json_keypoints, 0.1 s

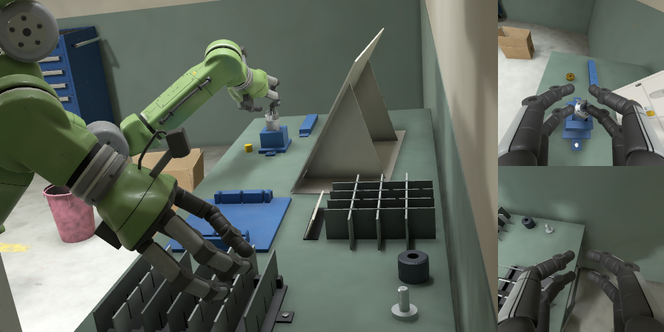R 599 -304 167, 69 16 -71, 23 -97 0, 17, tips 18 -16 146, 18 17 146, -18 17 146, -18 -17 146. L 420 608 130, 10 84 -54, 99 -1 17, 20, tips 18 18 146, 18 -17 146, -18 -17 146, -18 18 147. Base. Camera 798 -843 469, -27 91 -32, 96 25 -12
{"right": {"points": [516.7, -322.9, 251.5, 595.0, -285.5, 166.5, 603.5, -321.6, 166.6], "thumb": [18.4, -16.4, 146.2], "index": [18.4, 16.7, 146.1], "middle": [-18.4, 16.7, 146.1], "ring": [-18.4, -16.7, 146.1]}, "left": {"points": [408.2, 507.3, 194.2, 439.7, 607.7, 133.1, 400.3, 608.1, 126.5], "thumb": [18.4, 18.4, 146.2], "index": [18.4, -17.4, 146.2], "middle": [-18.4, -17.4, 146.4], "ring": [-18.4, 17.6, 146.7]}, "base": [0.0, 0.0, 0.000]}

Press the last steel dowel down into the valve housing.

{"right": {"points": [516.6, -323.0, 251.5, 595.0, -285.5, 166.6, 603.6, -321.9, 166.7], "thumb": [18.4, -16.6, 146.2], "index": [18.4, 17.0, 146.2], "middle": [-18.4, 17.0, 146.2], "ring": [-18.4, -17.0, 146.2]}, "left": {"points": [399.9, 535.2, 213.7, 449.5, 629.5, 149.7, 386.0, 635.4, 141.5], "thumb": [18.4, 30.1, 146.2], "index": [18.4, -30.4, 146.2], "middle": [-18.4, -30.7, 146.4], "ring": [-18.4, 31.6, 146.7]}, "base": [0.1, 0.0, 0.000]}
